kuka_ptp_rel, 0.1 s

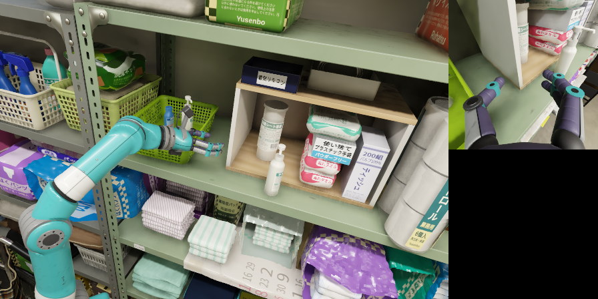R joints 77 -5 61 -28 58 86, 117 -421 1504, 5 -96 -26, -100 -5 0, 58, tips 0 -36 122, 10 36 123, -10 35 123. Torso joints 582. Camera -474 -115 1890, 74 -43 -52, -45 -89 10

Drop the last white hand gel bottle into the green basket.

PTP_REL {A1 1.86, A2 1.54, A3 -0.63, A4 -2.16, A5 -0.47, A6 2.46}
GRIP(57.8)
